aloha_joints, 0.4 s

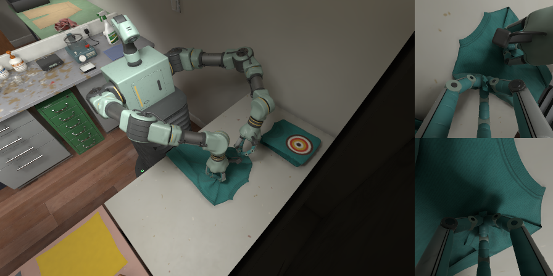R joints 106 1 -127 66 -85 81 -78, 587 -24 17, 3 -8 -100, 33 -94 9, 0, tips 0 -10 142, 7 4 141, -6 3 141. L joints 103 29 -110 72 -73 76 -94, 603 111 89, 0 -46 -89, -26 -86 45, 1, tips 0 10 144, 7 -4 143, -7 -4 143. Torso joints 245. Base. Camera 932 -343 901, -48 39 -78, 68 73 -6
[1.806, 0.514, -1.924, 1.256, -1.268, 1.327, -1.641, 0.01, 0.000, 0.010, 0.144, 0.007, -0.004, 0.143, -0.007, -0.004, 0.143, 1.857, 0.011, -2.218, 1.151, -1.487, 1.411, -1.361, 0.00, 0.000, -0.010, 0.142, 0.007, 0.004, 0.141, -0.006, 0.003, 0.141, 0.245, 0.000, 0.000, 0.000]

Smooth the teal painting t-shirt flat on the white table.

[1.806, 0.514, -1.924, 1.256, -1.268, 1.327, -1.641, 0.18, 0.000, -0.013, 0.128, -0.021, 0.012, 0.118, 0.022, 0.012, 0.117, 1.854, 0.013, -2.211, 1.155, -1.485, 1.402, -1.353, 0.15, 0.000, 0.011, 0.129, -0.020, -0.011, 0.119, 0.019, -0.011, 0.120, 0.245, 0.000, 0.000, 0.000]
